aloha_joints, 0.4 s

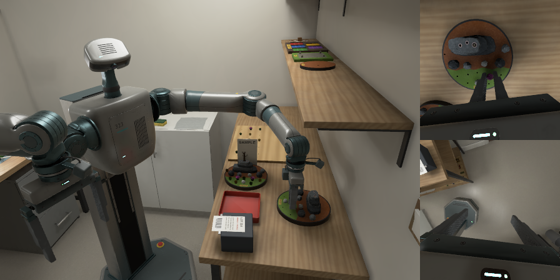R joints -8 120 20 118 -60 85 -146, 433 -444 321, 0 0 -100, 0 -100 0, 128. L joints 89 31 -100 74 92 -79 69, 723 229 45, 0 0 -100, 44 -90 0, 19. Torso joints 717. Base. Camera 975 -660 780, -52 73 -44, 83 55 -6
[1.547, 0.535, -1.749, 1.288, 1.600, -1.383, 1.206, 0.15, -0.146, 2.087, 0.344, 2.054, -1.041, 1.477, -2.555, 1.00, 0.717, 0.000, 0.000, 0.000]

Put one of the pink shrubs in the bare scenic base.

[1.540, 0.530, -1.766, 1.282, 1.600, -1.361, 1.206, 0.14, -0.146, 2.087, 0.344, 2.054, -1.041, 1.477, -2.555, 1.00, 0.717, 0.000, 0.000, 0.000]
